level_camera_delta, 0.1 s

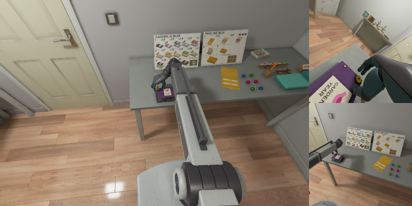R 31 804 693, 0 100 0, -98 0 -22, 37, tips 15 23 121, 23 76 122, 7 74 122, -9 30 74, -17 31 64. Base. Camera 864, 0 82 57, 100 0 0

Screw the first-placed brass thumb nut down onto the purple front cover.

R501500500500498500498t500499500i500497501m499498501r500501503l500500505 B500500500
